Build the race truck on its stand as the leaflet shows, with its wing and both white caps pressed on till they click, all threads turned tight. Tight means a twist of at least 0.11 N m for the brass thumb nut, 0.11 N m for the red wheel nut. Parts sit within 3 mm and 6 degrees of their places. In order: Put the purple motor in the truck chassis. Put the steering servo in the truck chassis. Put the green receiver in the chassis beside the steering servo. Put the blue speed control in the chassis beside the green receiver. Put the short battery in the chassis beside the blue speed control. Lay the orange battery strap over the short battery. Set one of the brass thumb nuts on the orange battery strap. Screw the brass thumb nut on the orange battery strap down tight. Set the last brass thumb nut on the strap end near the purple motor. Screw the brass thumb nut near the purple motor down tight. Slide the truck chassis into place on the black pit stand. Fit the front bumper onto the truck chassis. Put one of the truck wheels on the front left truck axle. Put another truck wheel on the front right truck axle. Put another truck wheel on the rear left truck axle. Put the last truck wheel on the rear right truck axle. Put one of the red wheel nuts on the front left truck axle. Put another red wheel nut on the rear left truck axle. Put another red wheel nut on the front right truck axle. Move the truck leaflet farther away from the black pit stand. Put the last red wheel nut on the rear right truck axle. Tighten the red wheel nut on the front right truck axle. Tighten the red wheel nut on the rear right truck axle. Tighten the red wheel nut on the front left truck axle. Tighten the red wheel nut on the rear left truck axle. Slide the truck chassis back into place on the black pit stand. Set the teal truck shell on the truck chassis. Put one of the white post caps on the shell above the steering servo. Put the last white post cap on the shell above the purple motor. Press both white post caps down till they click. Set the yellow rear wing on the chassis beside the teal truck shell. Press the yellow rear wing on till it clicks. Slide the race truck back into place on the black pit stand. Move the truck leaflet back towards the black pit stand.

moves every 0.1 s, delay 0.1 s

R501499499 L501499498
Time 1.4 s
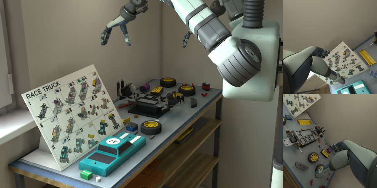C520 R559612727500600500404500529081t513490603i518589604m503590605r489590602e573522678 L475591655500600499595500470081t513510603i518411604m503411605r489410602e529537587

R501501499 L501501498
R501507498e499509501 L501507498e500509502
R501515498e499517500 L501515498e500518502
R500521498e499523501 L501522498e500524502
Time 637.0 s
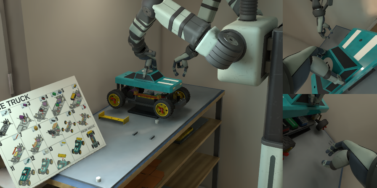C520 R545652744500600499413500549024t512521604i520557605m505558605r491534555e588536739 L509643710501600498449498414081t512513602i518411604m504413606r490414603e511554636

L500516498
L500508498
hold
hold
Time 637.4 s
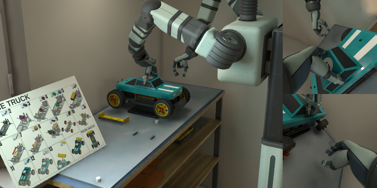C520 R545652744500600499413500549024t512521604i520557605m505558605r491534555e588536739 L509649710501600498449499414081t512513602i518411604m504413606r490414603e510557637

hold
hold
hold
L500499497
hold
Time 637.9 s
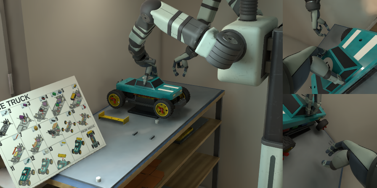C520 R545652744500600499413500549024t512521604i520557605m505558605r491534555e588536739 L509649710501600498449499414081t512512602i518411604m504413606r490414603e510557637

Lt500484503i499512503m500507500
hold
hold
L501499499500499500500
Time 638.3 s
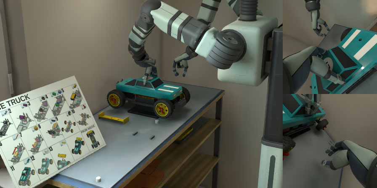C520 R545652744500600499413500549024t512521604i520557605m505558605r491534555e588536739 L509649710501600498449499414081t513513602i517411604m503413605r490414603e510557637

L501500500501499499500
L502503500501499499500
L501505499
L501507499
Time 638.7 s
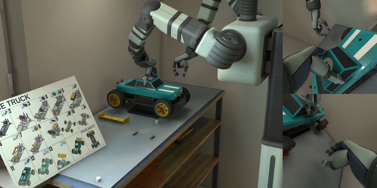C520 R545652744500600499413500549024t512521604i520557605m505558605r491534555e588536739 L509651711502600499450500413081t513513602i517411604m503413605r490414603e510558637

L501506499
L501504499
hold
hold
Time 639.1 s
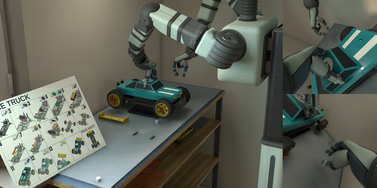C520 R545652744500600499413500549024t512521604i520557605m505558605r491534555e588536739 L509653711502600499450500413081t513513602i517411604m503413605r490414603e510560638

hold
L501503498t498484503
L500506498
L500506499500501500500
L500502499
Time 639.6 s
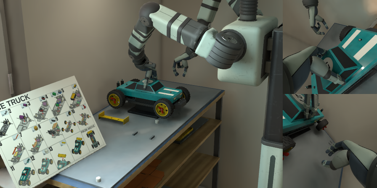C520 R545652744500600499413500549024t512521604i520557605m505558605r491534555e588536739 L509655711502600499450500413081t513513602i517411604m503413605r490414603e509561638

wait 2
Lt499492502i500506502m500503500r500502500
L500500498t499500500i500499500m500501500r500501500
Lt500501500m500499500r500499500
L500499497i500499500
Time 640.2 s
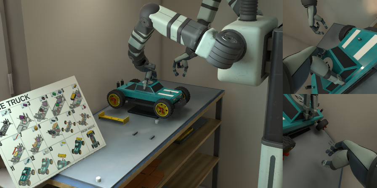C520 R545652744500600499413500549024t512521604i520557605m505558605r491534555e588536739 L509655711502600499450500414081t513515601i517410604m503412605r490413602e509561638

L500497498t500499500m500499500r500499500
L500493498t500499500i500499499m500499500r500499500
L500484499t500503499i500495497m500495498r500495498e500493494
L501476499t500505497i500492495m500492496r500491496e501489493
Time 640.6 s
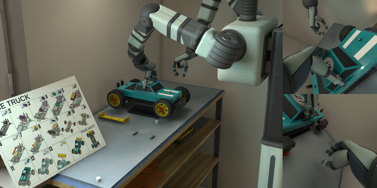C520 R545652744500600499413500549024t512521604i520557605m505558605r491534555e588536739 L509652710502600499450500414081t513516601i517408603m503409605r490410602e509559637

L501473499i500493496m500493496r500491495
L501474499i500497498r500495497
L501484499
Li500501501
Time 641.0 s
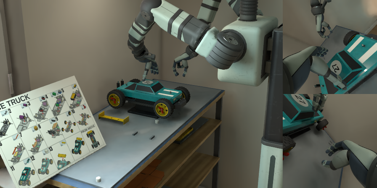C520 R545652744500600499413500549024t512521604i520557605m505558605r491534555e588536739 L509643710502600499450500414081t513520599i517402599m503403601r490402598e510554635

L500499499t500499500
hold
Li500501500
Lt500499501i500502501m500506501r500501500
Lt500497502i498504502m500527500r500519503
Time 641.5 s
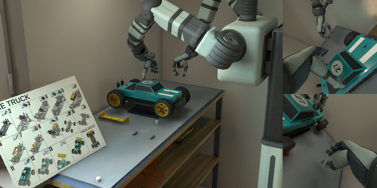C520 R545652744500600499413500549024t512521604i520557605m505558605r491534555e588536739 L508642710502600499450500414081t513519599i517403600m503402601r490402598e511554634

Lt500494503i496506503m501549485r500551492
Lt500493503i496506503m502550467r501557471
Lm502531465r503539458
Li499503501r502515470
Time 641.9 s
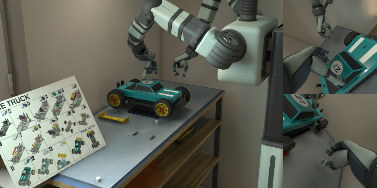C520 R545652744500600499413500549024t512521604i520557605m505558605r491534555e588536739 L509642710502600499450500414071t513514602i514408603m504452586r490452589e511554634

Lr501503487
Lm500501496r500501495
Lr500500496
L501498497500499500500t500492502i500508502
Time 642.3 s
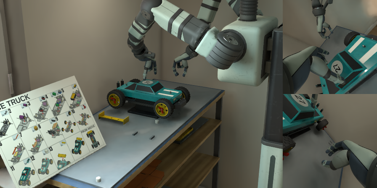C520 R545652744500600499413500549024t512521604i520557605m505558605r491534555e588536739 L509642710502600499450500414061t513511603i513411604m505463563r492467558e511554634

L500493489500495497500t500489502i500511502
L499488481499491494500t500487501i500513501
L498486476499488492500t500488500i500511500
L498487473498486490500t500490500i500510500
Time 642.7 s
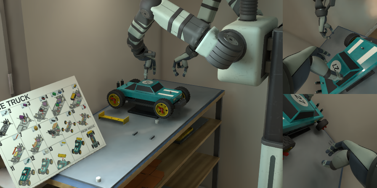C520 R545652744500600499413500549024t512521604i520557605m505558605r491534555e588536739 L508639706507600498457502410042t513498605i513424605m505464562r492466556e509550627

L498490474498485489500t500490500i500510500
L499495477498485489500t500489500i500510500
L499499478499485490500i500505500
L499502478498485490500t500498500i500504500
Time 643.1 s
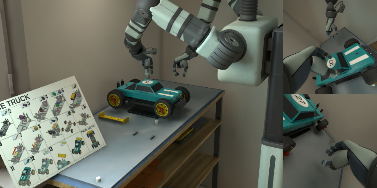C520 R545652744500600499413500549024t512521604i520557605m505558605r491534555e588536739 L508636696523597499478504402023t513486605i513437606m505464562r492466556e506549615

L499505479498485489500t500498500
L499510479498485489500t500497499i500506499
L499519478499485489500t500499500i499500500
L499529478499486490500
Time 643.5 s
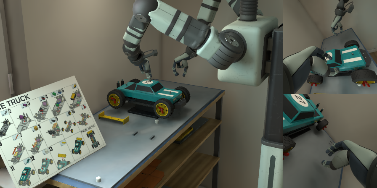C520 R545652744500600499413500549024t512521604i520557605m505558605r491534555e588536739 L508639687537593503501504400017t513482604i513441605m505464562r492466556e503553605

L499540479498488492500i500498500
L499547482499491494500e486536494
L500550485499494496500t500499500e487539498
L501549487499495497500
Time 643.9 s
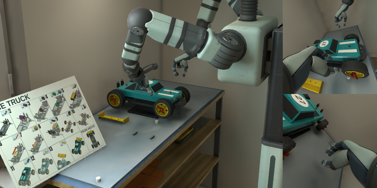C520 R545652744500600499413500549024t512521604i520557605m505558605r491534555e588536739 L508653680546589508515501401019t513483605i513439605m505464562r492466556e499562602

L501542490500497498500
L501530493500498499500
L501516496
hold
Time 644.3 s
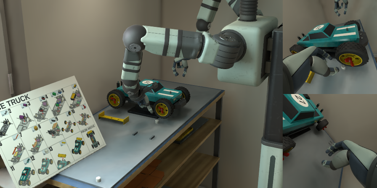C520 R545652744500600499413500549024t512521604i520557605m505558605r491534555e588536739 L508672676548587510521499402018t513482605i513439605m505464562r492466556e496576603

hold
hold
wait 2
L501499501
hold
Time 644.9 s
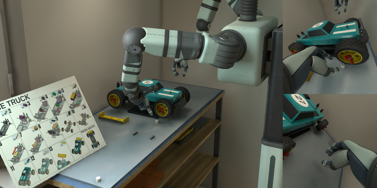C520 R545652744500600500413500549024t512521604i520557605m505558605r491534555e588536739 L508672676548587510521500402018t513482605i513439605m505464562r492466556e496576603

hold
hold
L507509500
L513519501
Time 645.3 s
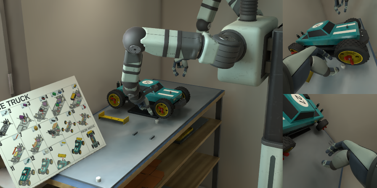C520 R545652744500600500413500549024t512521604i520557605m505558605r491534555e588536739 L509673676548587510521500402018t513482605i513439605m505464562r492466556e496577604

L514522502501500499500
L512518502
L510516501
L509513501
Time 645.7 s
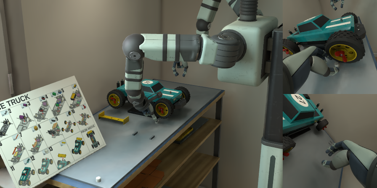C520 R545652744500600499413500549024t512521604i520557605m505558605r491534555e588536739 L514682677549586511521500402018t513482605i513439605m505464562r492466556e495584607

L506508500
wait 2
Lt500498500i500501500
Lt500495500i500504500
hold
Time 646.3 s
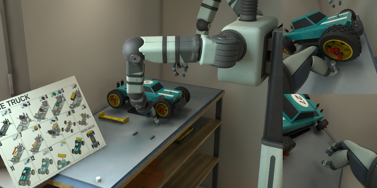C520 R545652744500600500413500549024t512521604i520557605m505558605r491534555e588536739 L515684677549586511521500402018t513482605i513440605m505464562r492466556e495586607

Lt500494500i500504500
Lt499495500i500504500
Lt499495500i500504500
Lt499494499i500504500
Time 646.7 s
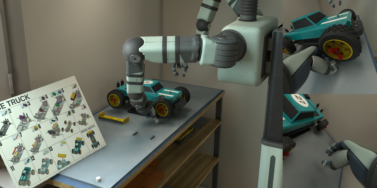C520 R545652744500600499413500549024t512521604i520557605m505558605r491534555e588536739 L515684677549586511521500402010t514477605i513445605m505464562r492466556e495586607

Lt499493499i500504500
Li500505500
Lt500496499i500504499
Lt500491497i501508497m500500498r500500498
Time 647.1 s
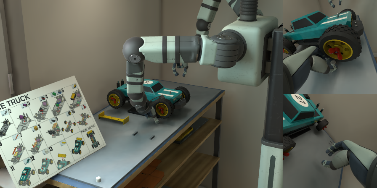C520 R545652744500600499413500549024t512521604i520557605m505558605r491534555e588536739 L515684677549586511521500402006t513474605i513447606m505464562r492466556e495586607

Lt501486495i502513495m500500497
L500499500t500490497i501508497r500500497
L495497499t500495499i501504499m500500497
L490495497r500500498
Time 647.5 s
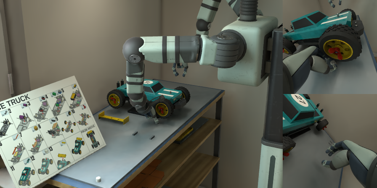C520 R545652744500600499413500549024t512521604i520557605m505558605r491534555e588536739 L515684677549586511521500402004t513472604i513448605m505464559r492466553e495585607

L486490496m500500497r500500498
L487485497r500500498
L492479498
L498475499i500506498m500499498r500499499
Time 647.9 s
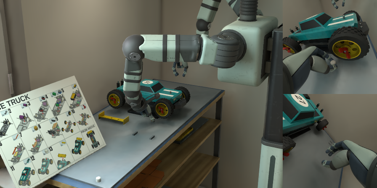C520 R545652744500600500413500549024t512521604i520557605m505558605r491534555e588536739 L509679676549586511521500402005t513473605i513448605m505463556r492466550e495581605

L501476499
L501480500
L501489500t500494498i501505499r500499499
hold
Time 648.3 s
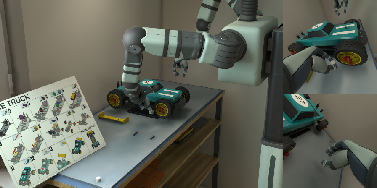C520 R545652744500600499413500549024t512521604i520557605m505558605r491534555e588536739 L509670676549587511521500402005t513473605i513448605m505462555r492465550e496575603

hold
hold
L501499499
L501497499
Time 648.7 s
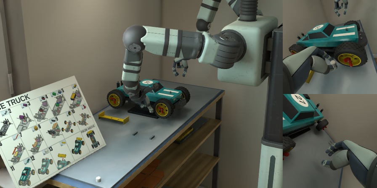C520 R545652744500600499413500549024t512521604i520557605m505558605r491534555e588536739 L509670676549586511521500402005t513472604i513447605m505462555r492465549e496575603

L501486500
L502473501
L503460501500499500500e507472488
L503451501e510468485
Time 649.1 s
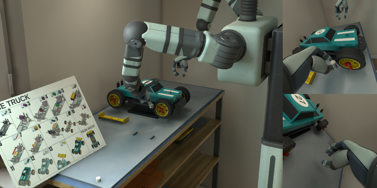C520 R545652744500600499413500549024t512521604i520557605m505558605r491534555e588536739 L509661676549587511521500402005t513472604i513447605m505462555r492465549e498567600

L504446502500499500500e512467484
L504446502
L504446503500499500500
L505447504500498500500
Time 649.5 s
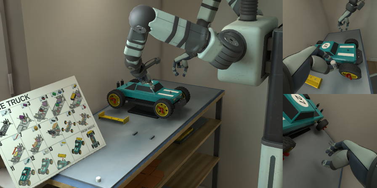C520 R545652744500600500413500549024t512521604i520557605m505558605r491534555e588536739 L510639678549587512523500403005t513472604i513447605m505462555r492465549e504553593

L509448507500497500500
L514453511499495500500
L525467521500490500500
L533486529500486500500
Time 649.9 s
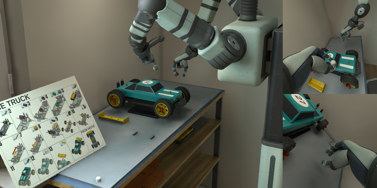C520 R545652744500600500413500549024t512521604i520557605m505558605r491534555e588536739 L516620683547587516531500405005t513472604i513448605m505462555r492465549e511542591

L536503532500485500500
L534515531500486500500
L524531521500490500500
L515544512
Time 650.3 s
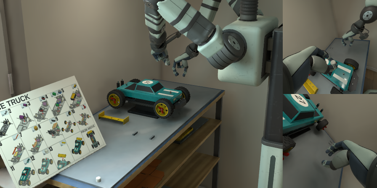C520 R545652744500600499413500549024t512521604i520557605m505558605r491534555e588536739 L528626695543587524548500412005t513472604i513448605m505462555r492465549e512540607

L507548505501498500500
L504547502
L502539500500499500500
L502530499
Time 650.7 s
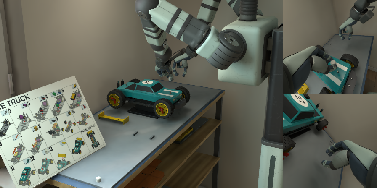C520 R545652744500600499413500549024t512521604i520557605m505558605r491534555e588536739 L530645697543587525550500413005t513472604i513448605m505462555r492465549e505552617

L502523499
L501516499e492520502
L500509499e495512500
hold
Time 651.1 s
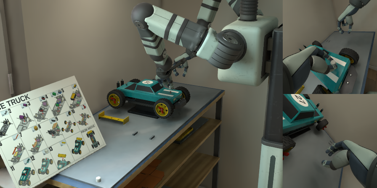C520 R545652744500600499413500549024t512521604i520557605m505558605r491534555e588536739 L531652697543587525550500414005t513472604i513448605m505462555r492465549e502559619

hold
hold
hold
L501501499501500500500
L501505499
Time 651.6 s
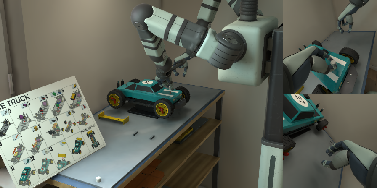C520 R545652744500600499413500549024t512521604i520557605m505558605r491534555e588536739 L531652697543587525550500414005t513472604i513448605m505462555r492465549e502560619

L500508499
L500505499
L501502499
hold
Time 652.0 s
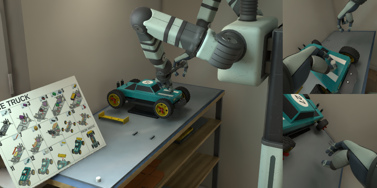C520 R545652744500600499413500549024t512521604i520557605m505558605r491534555e588536739 L531654697543587525550500414005t513472604i513448605m505462555r492465549e502562620

Lt500496499i501506498
hold
L500503499
L500504499499500499500
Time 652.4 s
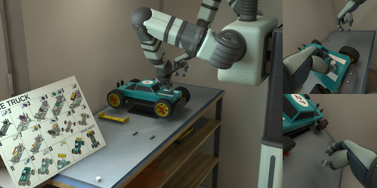C520 R545652744500600499413500549024t512521604i520557605m505558605r491534555e588536739 L531655697543587525550500414005t513473604i513448605m505462555r492465549e501562620

L501503499
hold
hold
hold
hold
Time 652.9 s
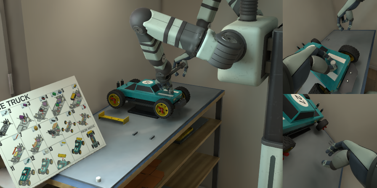C520 R545652744500600499413500549024t512521604i520557605m505558605r491534555e588536739 L531656697544587524550499414005t513473604i513448605m505462555r492465549e501563620

hold
L500500499
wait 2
Lt500496499i500504499
L501500498t500499500i500501500
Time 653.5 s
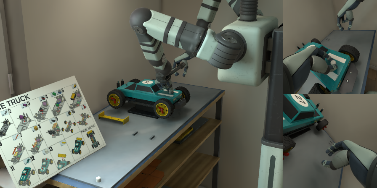C520 R545652744500600499413500549024t512521604i520557605m505558605r491534555e588536739 L531656697544586525550499414005t513473604i513448605m505462555r492465549e501563620

Lt500501500i500499500
hold
Lt500501500i500499500
Lt500501500
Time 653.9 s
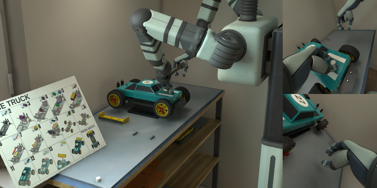C520 R545652744500600499413500549024t512521604i520557605m505558605r491534555e588536739 L531656697544587525550499414007t513474605i513447605m505462555r492465549e501563620

Lt500503500i500497500
hold
Lt500503500m500500501r500500501
Lm500501504r500501503
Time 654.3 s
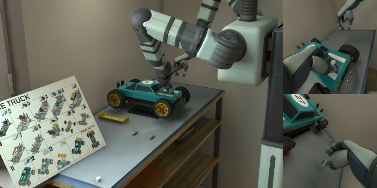C520 R545652744500600499413500549024t512521604i520557605m505558605r491534555e588536739 L531656697544587524550499414011t513477605i513444605m505462555r492465549e501563620

Lm500500505r500501504
Lm500500505r500501504
Lt499500500i499500500m500501503r500501503
L500497499m500500503r500500502
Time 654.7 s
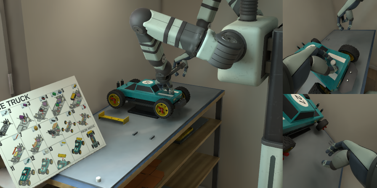C520 R545652744500600499413500549024t512521604i520557605m505558605r491534555e588536739 L531656697544586524550499414012t513478605i513443605m505463560r492466553e501563620

L498493497r500500502
L494486495r500500501
L491480493
L489477492
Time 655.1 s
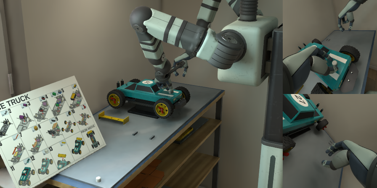C520 R545652744500600499413500549024t512521604i520557605m505558605r491534555e588536739 L529653696544587524550499414013t512478605i512443605m506463562r492466555e502558616

L490478493
L494485495
hold
hold
